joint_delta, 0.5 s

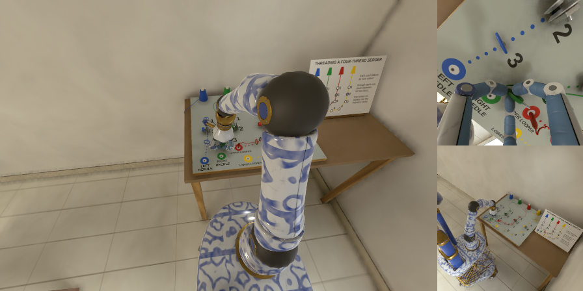R joints -4 18 6 115 0 43 75, 473 77 797, 7 5 -100, 41 -91 -2, 11, tips 0 -14 132, 12 6 133, -12 6 133. Torso joints 367. Base. Head -6 51. Camera 15 142 1386, 62 -7 -78, -11 -99 0

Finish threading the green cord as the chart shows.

R472466468544527445664489t500500500i498500498m503500499 B500500500 E501500
